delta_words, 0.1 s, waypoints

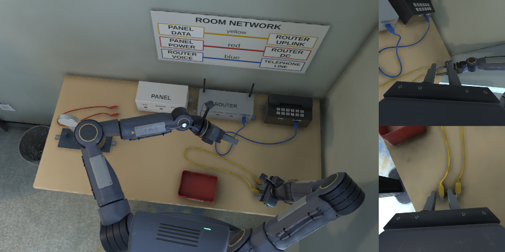R 268 1453 315, -38 91 19, 46 0 89, 29. L 147 1252 466, 84 52 -16, 34 -74 -58, 29. Base. Camera 1471, -1 92 39, 100 1 0

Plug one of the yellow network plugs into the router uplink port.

R right 0 tipaway 0 close 29 L left 1 tipaway 0 B500500500
